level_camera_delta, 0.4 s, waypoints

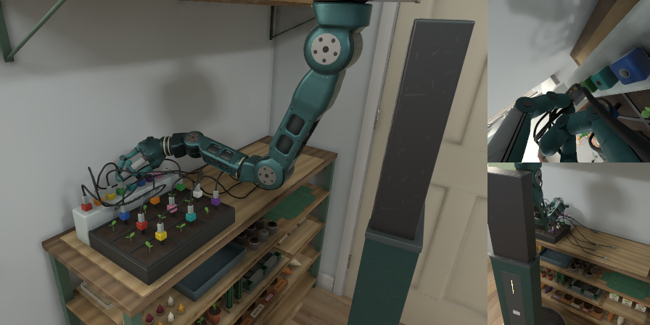R -353 463 909, -73 53 -42, 67 47 -58, 10, tips 0 -7 148, -18 -11 99, -11 6 150. Base. Camera 1476, 1 41 91, 100 -3 0

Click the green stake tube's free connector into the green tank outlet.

R501501499500500500509t500529480i500500500m521488484 B500500500
